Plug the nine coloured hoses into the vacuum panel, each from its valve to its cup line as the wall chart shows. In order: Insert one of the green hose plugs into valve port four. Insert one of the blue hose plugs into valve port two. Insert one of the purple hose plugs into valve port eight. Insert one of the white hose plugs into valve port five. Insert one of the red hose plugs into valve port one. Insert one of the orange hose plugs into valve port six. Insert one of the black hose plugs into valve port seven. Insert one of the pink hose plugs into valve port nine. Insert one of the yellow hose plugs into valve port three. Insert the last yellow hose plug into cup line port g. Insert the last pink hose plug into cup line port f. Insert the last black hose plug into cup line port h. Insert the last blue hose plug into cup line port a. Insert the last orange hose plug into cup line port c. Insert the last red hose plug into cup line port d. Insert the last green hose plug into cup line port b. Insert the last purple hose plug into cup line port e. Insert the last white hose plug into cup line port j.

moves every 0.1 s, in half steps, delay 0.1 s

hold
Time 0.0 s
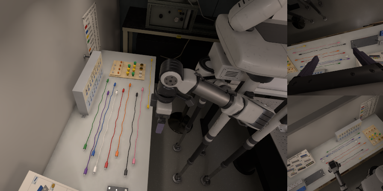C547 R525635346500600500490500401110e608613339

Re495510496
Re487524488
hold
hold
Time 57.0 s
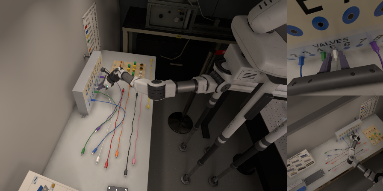C547 R435723470429571506509500600024e528650399

R524472499500510500500
R530466500500522500500
R536474502501532498500e515464454
R538482503501538498500
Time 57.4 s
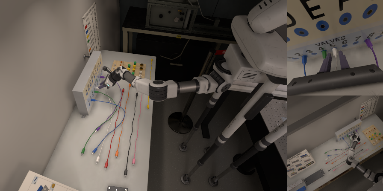C547 R440719470430571512517500599024e530646394

R539488505501538498500
R537494504500538500500
R534498506500538500500
R532502507500540500500e512468481
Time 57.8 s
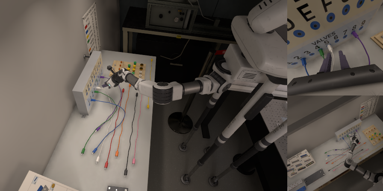C547 R448716471436571530543500590024e533640385

R533504509501540498500
R532504507501540498500
R530504506501538498500e506464502
R528506505500536500500e506492492
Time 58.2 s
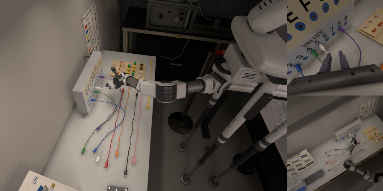C547 R455717473447571547566500575024e535633382

R527508507500536500500e506534474
R529508508500536500500
R531508508501538498500
R533508509500540500500
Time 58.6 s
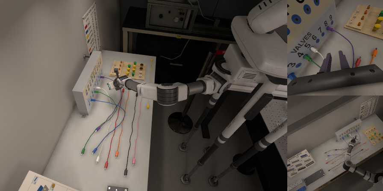C547 R460718474461571559583500556024e537637378

R533506509500542500500
R533506509500540500500
R533508509500540500500
R535510510500540500500
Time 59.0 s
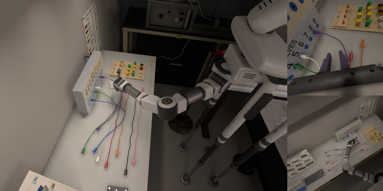C547 R467719476479571567595500530024e540654372

R537512511500540500500
R540516512500538500500
R541522510500536500500
R535530510500524500500
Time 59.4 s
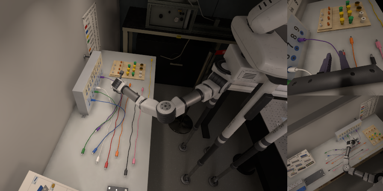C547 R476722478500571571600500499024e540664375

R526538506
R516530504501502498500
R506514500
R500502500500500500500
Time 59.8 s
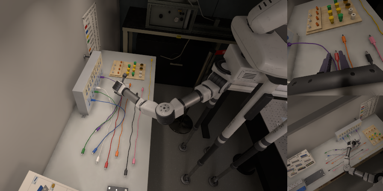C547 R480728479506571571600500492024e540668375

hold
hold
R500512500
R500522500
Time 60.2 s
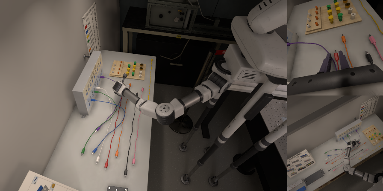C547 R480728479506571571600500492024e540668376

R500532500
R500534500
R500528500
R500518500
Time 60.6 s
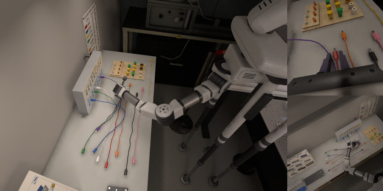C547 R480735479506571571600500492024e540671377

R500510500
hold
hold
R501502498498500499476
hold
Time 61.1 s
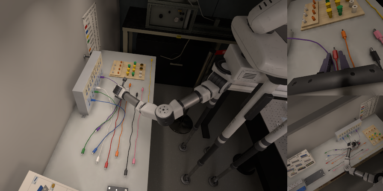C547 R480736479506570571600500492024e541672377

hold
hold
hold
hold
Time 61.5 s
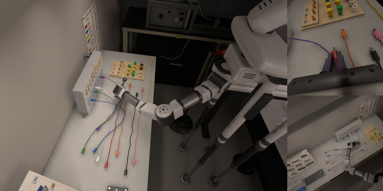C547 R480736479506571570600500492014e540672377

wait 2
R499480493500498500500
R493456484500494500500
R482444469500482500500
R474450457500470500500
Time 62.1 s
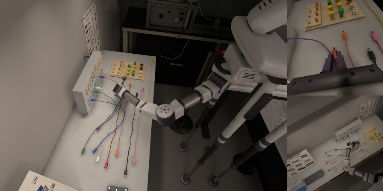C547 R479730477503571571600500495014e541670375

R469464450500462500500
R469474450500462500500
R470480453500462500500
R471484456500462500500
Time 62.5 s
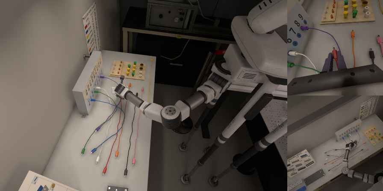C547 R473723467485571569598500521014e545661366

R470486457500462500500e510440480
R473488456500460500500
R472486458499460502500
R474488459499462502500
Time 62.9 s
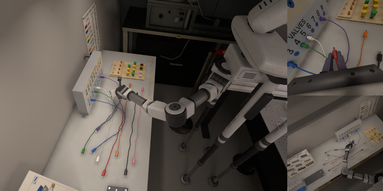C547 R467721458467571562588500548014e547649362

R473488461500462500500e493404523
R475488462500464500500e494420526
R476488464500464500500e500460511
R477488462500462500500e511508485
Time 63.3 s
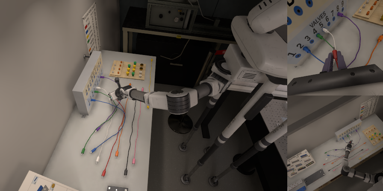C547 R462718450451571551573501568014e546631365

R472488458500460500500e517540468
R468486457502460501500e513550473
R468486457502460501500e510542480
R467488454499460502500e504532491
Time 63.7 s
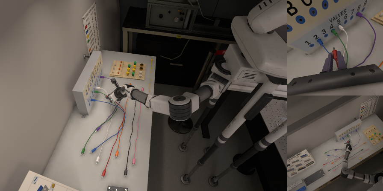C547 R456716442439571536551500586014e549636361

R465492453499460502500e499526497
R459498453500460500500
R452518463500464500500
R450540475498470499500
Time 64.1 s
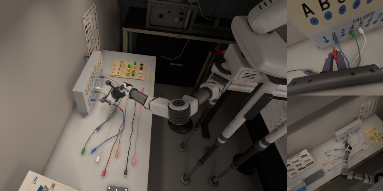C547 R448714432431571518525500597014e549642360

R453546489499480502500
R460536499
R473520502
R487508501
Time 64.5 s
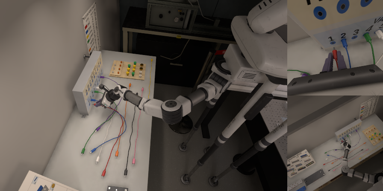C547 R439723430429570509513500599014e544650366

R495502502
R497500501
hold
hold
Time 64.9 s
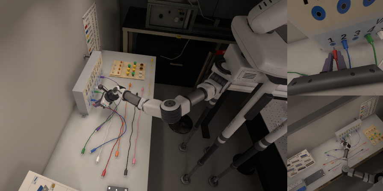C547 R437723430429570509513500599014e543651368

hold
hold
hold
hold
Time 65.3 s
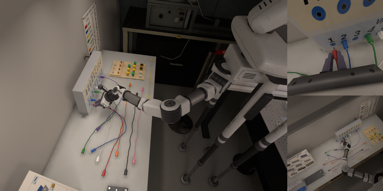C547 R437723430429570510513500599014e543651368

R494500500501498498500
R485498500
R482498501
R483500504
